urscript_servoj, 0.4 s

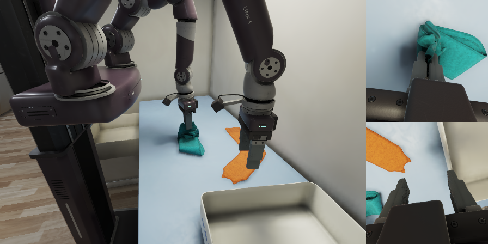R joints 10 35 26 93 0 27 -4, 452 -260 955, 0 0 -100, -12 -99 0, 64. L joints -23 40 30 114 2 -9 33, 333 75 875, 7 -2 -100, 21 -98 4, 7. Torso joints 804. Base. Camera 257 -622 1236, 7 90 -44, 100 -8 -2
servoj([0.1805, 0.6075, 0.4473, 1.6237, 0.0032, 0.4632, -0.0652]) # right
rq_move(80) # right
servoj([-0.3966, 0.6963, 0.5304, 1.9881, 0.0333, -0.1491, 0.5758]) # left
rq_move(235) # left
set_torso([0.804])
set_base([0.000, 0.000, 0.0000])

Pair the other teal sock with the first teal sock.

servoj([0.1803, 0.6074, 0.4479, 1.6242, 0.0041, 0.4617, -0.0658]) # right
servoj([-0.5592, 0.8911, 0.4208, 1.7769, 0.0177, 0.0432, 0.7552]) # left
rq_move(233) # left
set_base([0.000, 0.000, 0.0002])
